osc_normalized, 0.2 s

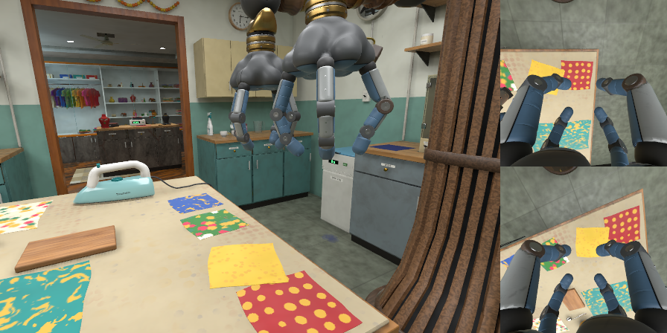R 835 -46 1135, 0 0 -100, 92 40 0, 72, tips 0 -46 179, 46 0 179, 0 46 179, -46 0 179. L 831 150 1147, 0 9 -100, -71 70 6, 72, tips 0 46 179, 45 0 179, 0 -45 179, -46 0 179. Camera 1134 461 1211, -46 -86 -23, -88 47 -2

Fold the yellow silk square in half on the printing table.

[0.000, 0.002, -0.020, 0.000, 0.000, 0.000, 0.26, 0.000, 0.000, 0.000, 0.000, 0.000, 0.000, 0.000, 0.000, 0.000, 0.000, 0.000, 0.000, -0.003, 0.003, -0.020, 0.000, 0.000, 0.000, 0.27, 0.000, 0.000, 0.000, 0.000, 0.000, 0.000, 0.000, 0.000, 0.000, 0.000, 0.000, 0.000]
